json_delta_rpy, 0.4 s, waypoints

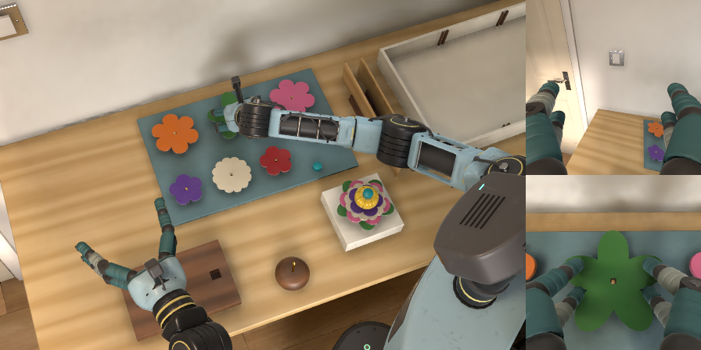R 690 -249 41, 51 -36 -78, -57 -82 0, 61, tips 19 -39 131, 19 39 131, -19 42 131, -19 -42 131. L 538 246 472, 93 -37 -7, -37 -93 -1, 112, tips 19 66 131, 19 -66 131, -19 -66 131, -19 66 131. Base. Camera 150 486 1476, 24 -39 -89, -82 -56 3

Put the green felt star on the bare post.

{"right": {"position": {"x": -4.2, "y": 3.3, "z": 37.4}, "rotation": {"roll": 0.0, "pitch": 0.1, "yaw": 2.6}, "thumb": {"thumb_x": 0.0, "thumb_y": -0.5, "thumb_z": 0.0}, "index": {"index_x": 0.0, "index_y": 0.8, "index_z": -0.2}, "middle": {"middle_x": 0.0, "middle_y": -8.6, "middle_z": 0.0}, "ring": {"ring_x": 0.0, "ring_y": 8.6, "ring_z": 0.0}}, "left": {"position": {"x": 0.2, "y": 0.1, "z": -0.1}, "rotation": {"roll": 0.0, "pitch": -0.1, "yaw": 0.0}}, "base": {"forward": 0.1, "left": -0.1, "turn_left": 0.0}}
